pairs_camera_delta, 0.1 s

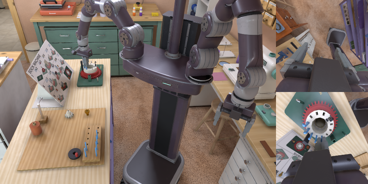R -369 -196 1523, -3 78 62, 91 28 -31, 4. L 342 129 795, -3 79 62, -85 -35 40, 94. Base. Camera 1738, 3 -79 -62

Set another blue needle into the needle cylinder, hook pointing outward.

R: position x=+0 y=+5 z=+3 grip=-4 | L: position x=+0 y=+0 z=+0 | base forward=+0 left=+0 turn_left=+0.0
